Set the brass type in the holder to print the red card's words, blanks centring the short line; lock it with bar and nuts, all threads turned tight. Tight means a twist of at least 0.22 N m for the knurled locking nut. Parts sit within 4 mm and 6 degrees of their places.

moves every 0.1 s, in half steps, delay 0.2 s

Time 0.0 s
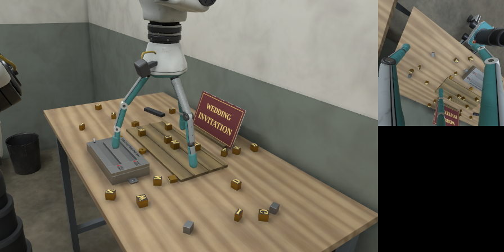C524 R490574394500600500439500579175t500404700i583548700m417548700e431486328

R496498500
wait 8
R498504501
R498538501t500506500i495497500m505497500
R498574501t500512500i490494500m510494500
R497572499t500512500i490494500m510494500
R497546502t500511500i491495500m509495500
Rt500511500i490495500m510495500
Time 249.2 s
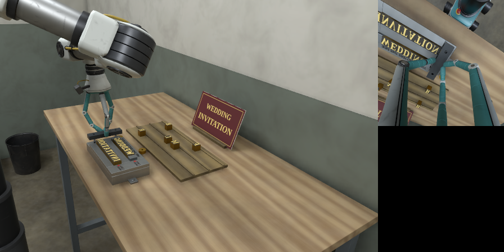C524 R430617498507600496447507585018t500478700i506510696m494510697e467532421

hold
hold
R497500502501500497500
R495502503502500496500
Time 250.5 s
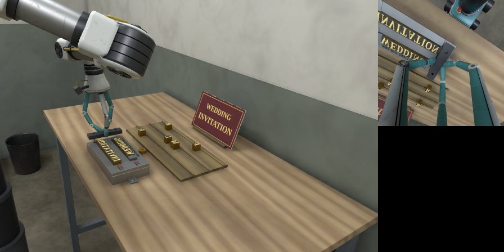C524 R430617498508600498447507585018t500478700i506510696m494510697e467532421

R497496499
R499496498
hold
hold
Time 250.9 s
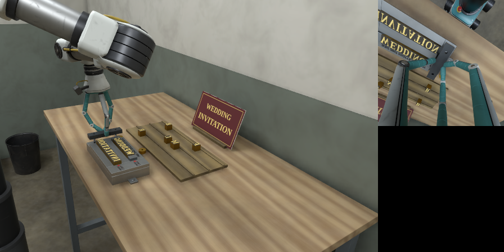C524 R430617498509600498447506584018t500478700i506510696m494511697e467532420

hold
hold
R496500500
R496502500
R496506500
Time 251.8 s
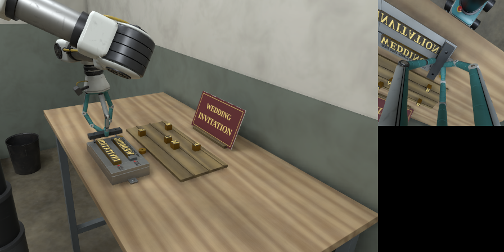C524 R430617498509600498447506584018t500478700i506511696m495511697e467533420

hold
hold
hold
R498494501
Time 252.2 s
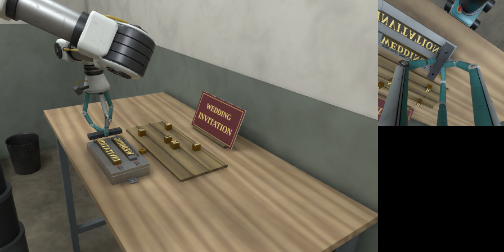C524 R430617498509600498447506584018t500478700i506511696m495511697e467533420

R498492501
Ri493488496m507487496
hold
R496496500500500500500
hold
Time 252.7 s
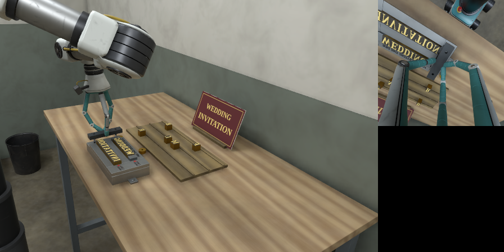C524 R431616498509600498447506584018t500478700i506511696m495511697e467532420

hold
hold
R498498501500502500500
R501500502
hold
R498500501502502499500
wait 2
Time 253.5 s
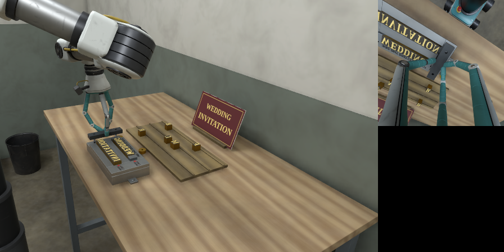C524 R431617498508600498447506585018t500478700i506511696m495511697e467532420

hold
hold
R498502501
R498504501
R498508501
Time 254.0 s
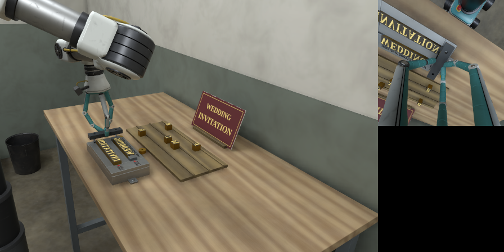C524 R431617498509600499448505585018t500478700i506511696m495511697e467533419

R497496499
hold
hold
Rm506486495
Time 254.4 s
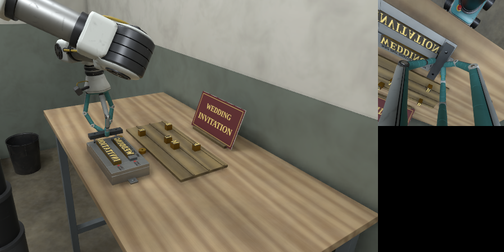C524 R431617498509600499448505585018t500478700i506511696m495511697e467533419

hold
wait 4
R496496500499500498500
R494496499
hold
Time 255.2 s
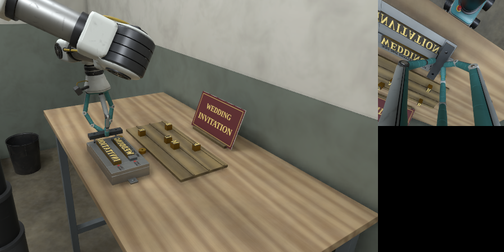C524 R431617498508600499448505585018t500478700i506511696m495511697e467533419

hold
R496498500
hold
hold
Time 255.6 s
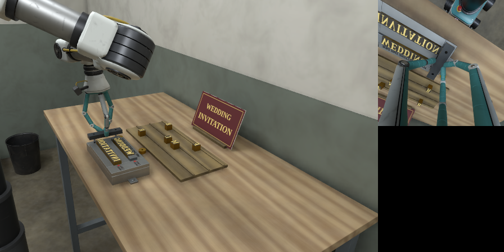C524 R430617498509600499448506585018t500478700i506511696m495511697e467533419

hold
R497494502497500499500
R497494502496498498500
hold
hold
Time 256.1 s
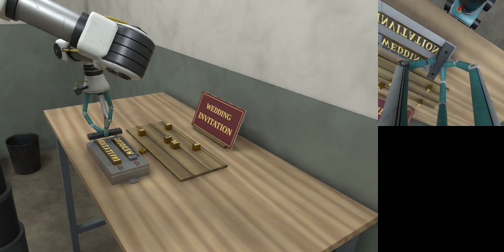C524 R430617498509600498448506585018t500478700i506510696m495511697e467533420

hold
R497496499499500503500
R498496501499500506500
hold
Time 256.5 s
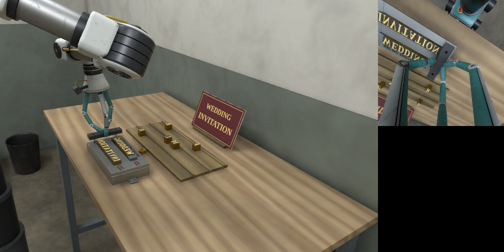C524 R430617498510599497447508585018t500478700i506511696m495511697e467533421

hold
hold
hold
R497498499
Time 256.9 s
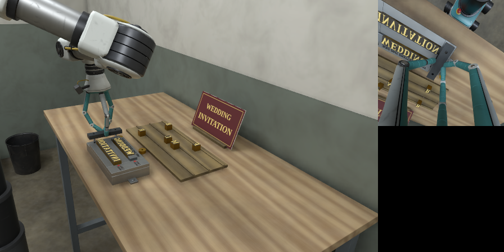C524 R430617498507600497447507584018t500478700i506511696m495511697e467532421

R497502499
R497506499
R497508499
R497508502
R497508502
R497508502
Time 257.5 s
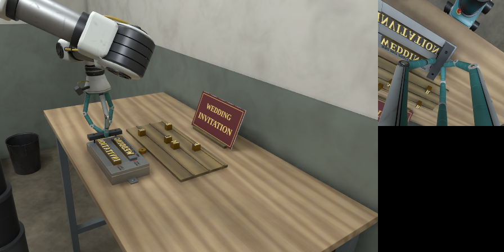C524 R430618498507600496447507584018t500478700i506511696m495511697e467533420

R496508500
R497506499
R497506499
R498504501i493487495m506485496
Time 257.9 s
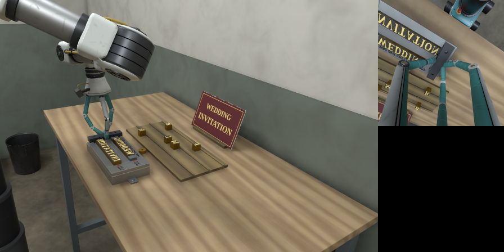C524 R430620498507600496447507584018t500478700i506510696m495510697e466534420

hold
R497496499
hold
R498496501
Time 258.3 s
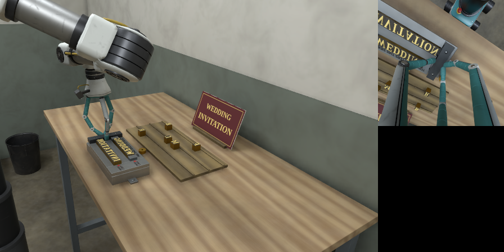C524 R430620498507600497447507584017t500478700i506510696m495510697e466534420

Ri493489496m508488495
hold
hold
R497500502t500519495i493490497m508489496
Rt500512496i500494499m501494498
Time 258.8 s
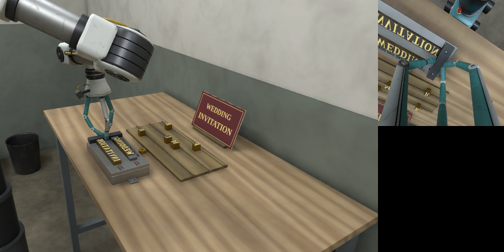C524 R430620498507600496447507584018t500478700i505511696m495511697e466534420

Rt500500499i511501502m489501502
R497498499t500493500i518505503m481505503
R497496499t500492500i520505503m480505503
R497494499t500493500i514503502m485503502
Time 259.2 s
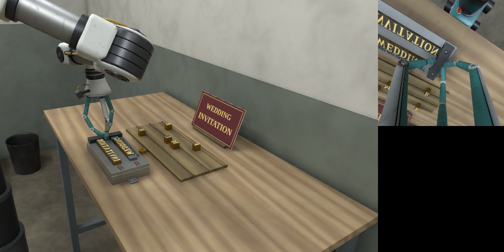C524 R430620498507600496447507584020t500477700i507511697m493511696e466534420

R498488501t500498500i505501500m495501500
R498480504i500499500m500499500
R502468515
R512460530500496500500t500503500i497499500m503499500
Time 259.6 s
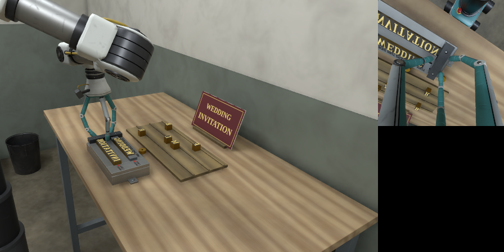C524 R430620498507600496447507584050t500469700i527515700m472515700e466534420

R523464552499474503500t500505500i495498500m505498500
R534478568500448507500t500504499i494497499m505497499
R539510580500422512500t500502500i498499500m501499500
R538536578501410513500t500503499i496498499m504498499
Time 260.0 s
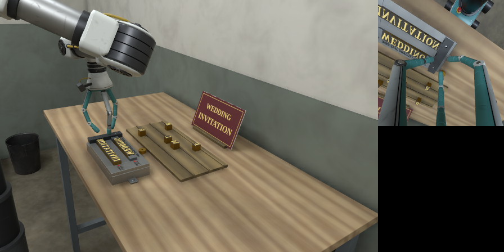C524 R432615502507600497444507583043t500473700i524514700m476514699e467531423

R529554557502420511500t500508498i491495497m509495497
R518556536504440507500t500500501i501500500m500500501
R507540515504466502500t500497501m497502501
R500522504
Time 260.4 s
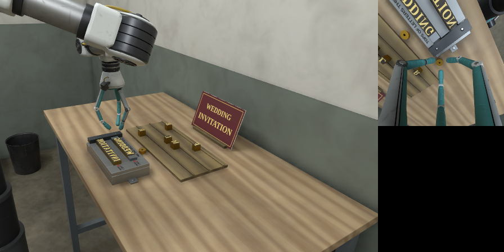C524 R438619513501600498414502552030t500478698i518511698m482511698e467528430

R498506501502494499500
hold
hold
hold
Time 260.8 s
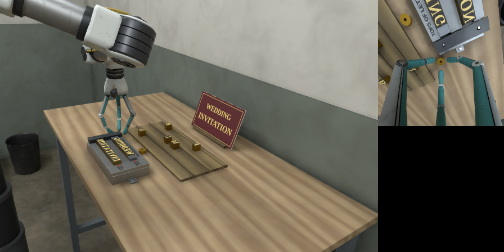C524 R439624515500600500408500538037t500475699i521512699m479512699e467529431

R498508501
R498518501
R498526501
R498526501
R497522502
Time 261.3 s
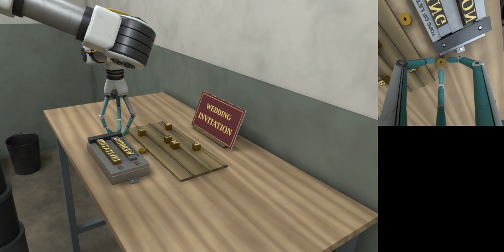C524 R439625515500600500407500538037t500475699i522512699m479512699e466530431

R497516499t500502500i498499500m502499500
Rt500508500i493497500m507496500
R497502499t500511500i490495500m510494500
Rt500511500i490495500m510494500
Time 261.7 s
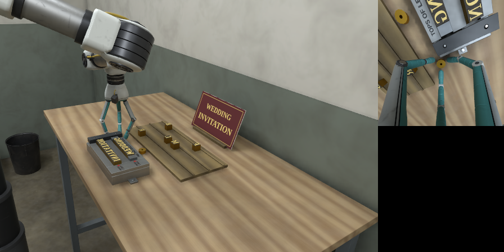C524 R439629516500600500407500538036t500475699i521512699m479512699e465532431

Rt500500499i499499500m501499500
Rt500504498i495496497m506497497
R498496501t500507497i491494495m510494495
R498478501i491495496
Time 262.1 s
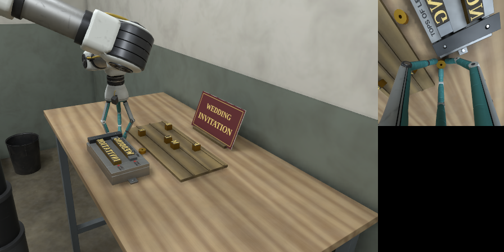C524 R439629515500600500407500538023t500483700i516509700m485509700e465532431

R497456502500496500500i491496497m508495497e512472500
R497446502500478500500
R497446499500454500500
R496450498498424501500
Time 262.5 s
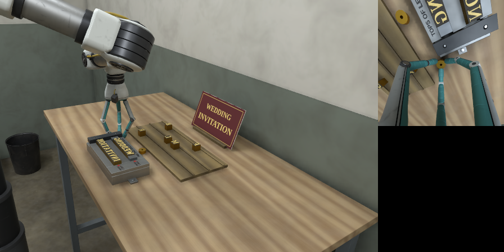C524 R439627516500600500407500538021t500483699i515508699m486509699e466531431

R497450495498402501500
R497448492498388501500
R496450486500380500500
R497454476500378500500
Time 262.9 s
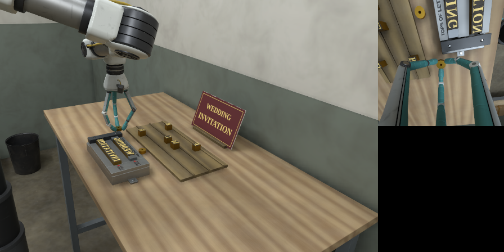C524 R439618515500600500400500497021t500483699i515508699m486509699e469521432

R496462467500376500500e519442478
R496472460500376500500e518448472
R495480456500376500500e515452471
R495490451500376500500e513458468
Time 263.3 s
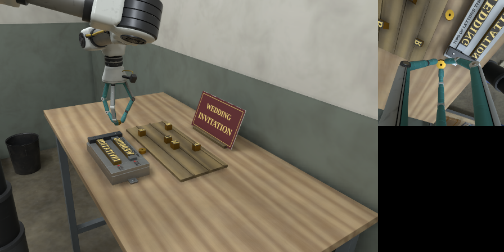C524 R439612512500600500418500443021t500483699i515508699m486509699e471515430

R495496451500378500500
R496504453498382501500
R497510457500392500500
R496518467500416500500
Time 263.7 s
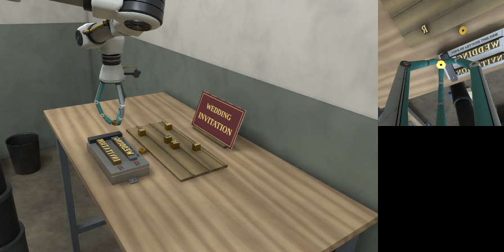C524 R439610505500600500472500404021t500483699i515508699m486509699e474507426

R495524477500442500500i491497497m508494497
R497518488500468500500
hold
hold
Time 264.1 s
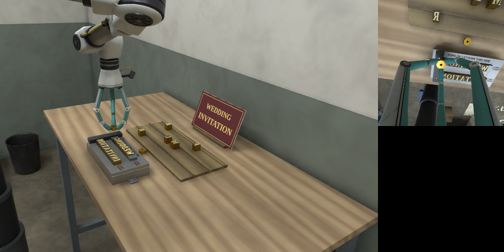C524 R439613499500600500523500403021t500483699i515509699m485509699e475505422

hold
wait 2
R499500506498500501500
R499500510
R500500514497500502500
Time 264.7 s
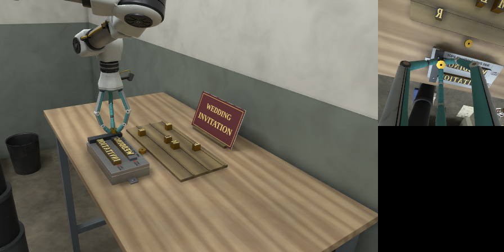C524 R439614498500600500529500404021t500483699i515509699m485508699e475506422

R501500516
R501500516i492495498
R500500514
R499502513
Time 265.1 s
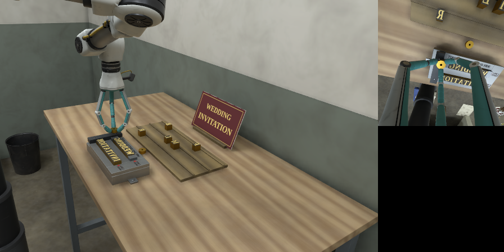C524 R439614500498600499529499404021t500483699i515509699m485508699e474506424

R497506507
R498508504
R498510501
R498510501
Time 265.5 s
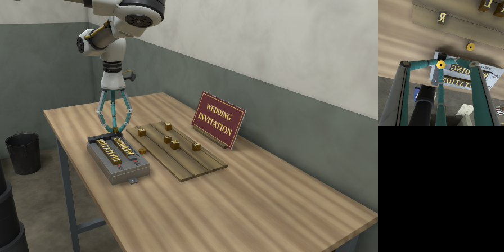C524 R439615502498600499529499404021t500483699i515509699m485508699e474506426

R497512499
R497510499
R497496499
hold
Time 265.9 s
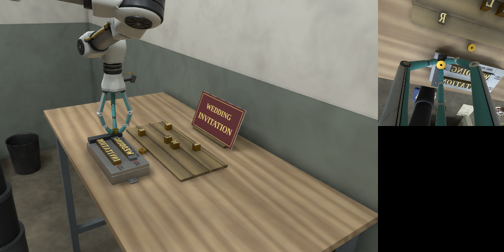C524 R439617502498600499529499404021t500483699i515509699m485508699e474507426

hold
hold
hold
R498498501
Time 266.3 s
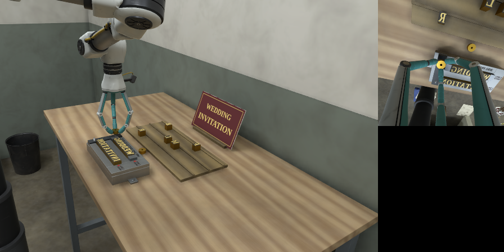C524 R439616502498600499529499404021t500483699i515509699m485508699e474507426

R498496501
R497492499
R497490499
hold
R497494502
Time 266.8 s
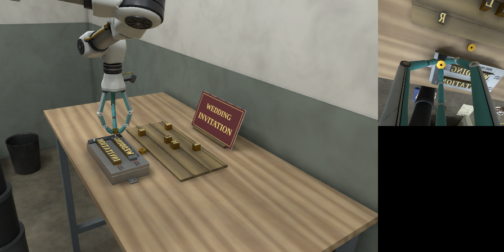C524 R439616502498600499529499404021t500483699i515509699m485508699e474507426

R497496502
hold
hold
Rt500506498i491495497m509495497
R498500501
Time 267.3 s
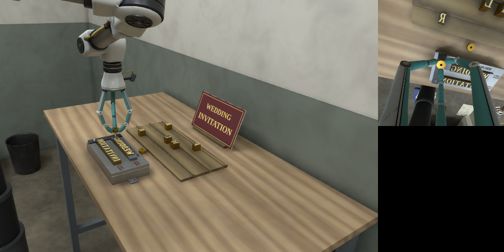C524 R439615502498600499529499404021t500483699i515509699m485508699e474506426

R498502501501500502500
R498504501
R498508501
R498510501
